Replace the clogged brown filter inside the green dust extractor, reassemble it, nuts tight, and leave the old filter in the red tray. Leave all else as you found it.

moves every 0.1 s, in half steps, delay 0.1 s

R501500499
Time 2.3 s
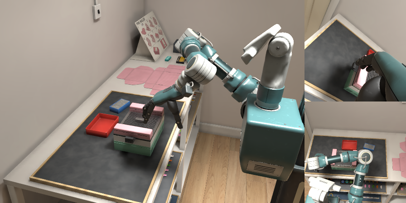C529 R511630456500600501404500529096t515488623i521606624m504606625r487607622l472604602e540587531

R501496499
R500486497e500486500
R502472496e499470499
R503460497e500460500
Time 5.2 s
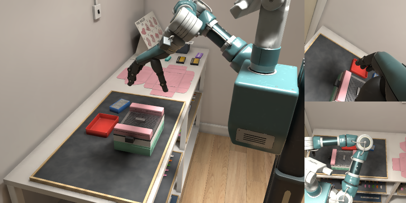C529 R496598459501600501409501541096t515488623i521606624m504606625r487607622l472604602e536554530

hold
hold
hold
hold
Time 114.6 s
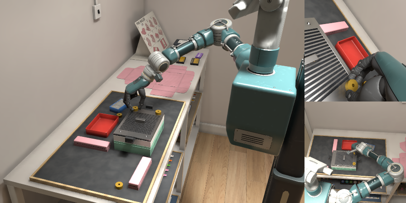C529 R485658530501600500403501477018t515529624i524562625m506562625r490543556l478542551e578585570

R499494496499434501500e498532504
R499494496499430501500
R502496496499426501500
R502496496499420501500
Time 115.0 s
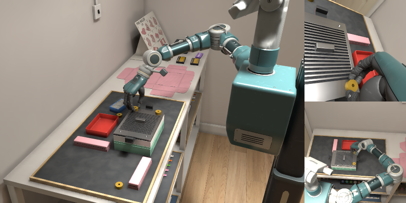C529 R485658530501600501426501433018t515529624i524562626m506562625r490543556l478542551e577591570

R502496496499404499500
R502496496499390499500e419522472
R502496496499386499500
R502498496499384499500e400512452
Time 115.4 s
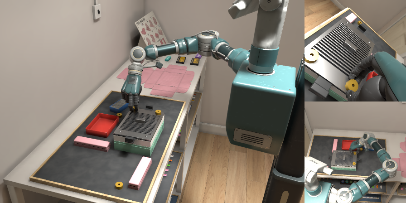C529 R485658530500600501500501400018t514529624i524562626m506563626r490543556l478542551e560598565

R500498497499384499500
R500498497499394499500e414502447
R502498496501426499500t499516495
R502496496501462499500t499511497i499494498m500495498
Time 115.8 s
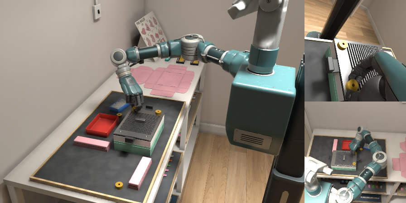C529 R485658530500600500566500425018t514529624i524562626m506563626r490543556l478542551e544598555

R502496496501498499500t500503500i500499500m500499500
R502494496501530499500t500499500i500501500m500501500
R502492496501572501500t500499500i500502500m500501500e547498535
R502494496501604501500t500499499m500501499e576496552
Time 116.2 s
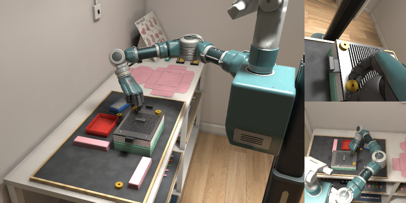C529 R484657530500600501548501412022t514527625i524564626m506564626r490543556l478542551e548598558

R503496497500618500500t500498500i500502500m500503500
R502498496500618500500t500494500i500507500m500507500r500499502l500499501
R500498494501614501500t501492500i500510500m500509500r500498506l500500503
R500496494501608501500r500499504l500499503e583468526
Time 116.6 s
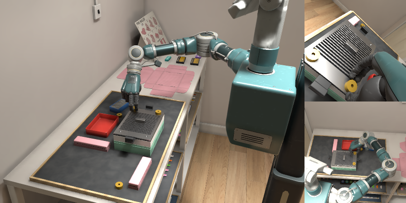C529 R485657530501600501474501403030t514524625i524568626m506569626r490542557l478541551e563598566

R499496496500594503500t501497500r500499503l501498506e558452514
R499498496500578503500r500499505
R500500497501572501500l500500503
R500500500500570500500r500500504l500500502e514460498
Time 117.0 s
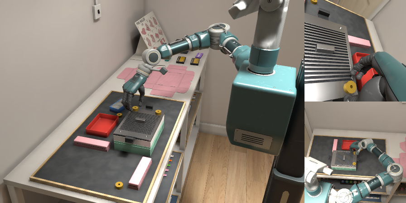C529 R484656530501600501416501446040t515519625i524575626m506574626r490540564l478540558e578588570

R500498500500566500500e510474499
R500498497500564500500e506510503
R501500499500566500500e503536506
R500500500501578501500l501500501e490554504
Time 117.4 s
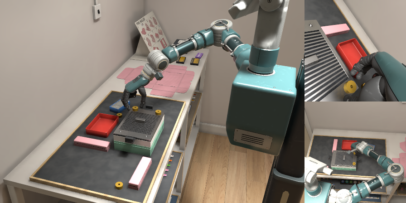C529 R484656530501600500400501492040t515519625i524575626m506574626r490540566l478539559e578588571

R500498500501590501500
R501500499501600501500t500506500i500493500m500495500e448552491
R502502496501610501500
R503506497501618501500i500493500m500495500
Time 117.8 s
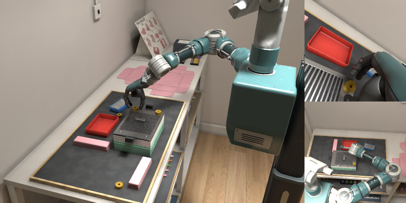C529 R485657530500600499421501561032t515523625i524570626m506571626r490540566l479539560e568599568

R502504496503620500500t500505500i500493500m500494500e397514455
R502502496501596499500t500504500i500493500m500495500
R502502496503550497500t500505500i500493500m500494500
R503500497t500502500i500493500m500494500
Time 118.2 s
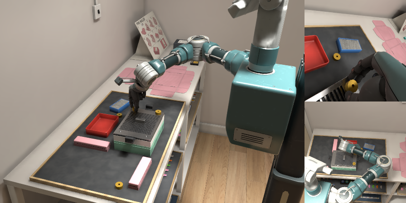C529 R484658530500600500475500597021t515527625i524562626m506565626r490540566l479539560e552601561

Rt500500499i500498499m500494499
Rt500507498i499495498m500498498
R502500496499478499500t500514496i498493497m500496497r500500497l500500498
R503498497499430499500t501520495i498490497m500494497e557486531
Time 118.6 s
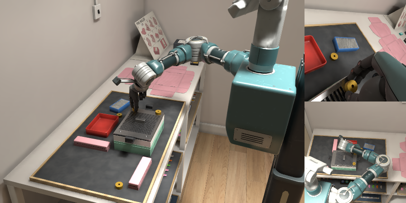C529 R485658530501600500470500595019t515528624i524561626m506563625r490540565l479540559e553601561

R504498499499394499500m500492497r500500497l501500497
R501496499500382500500m500493497r500500497e603486545
R500496500500386500500t500517495i497489496l501500498
R499496499500396500500r500500497l500500498
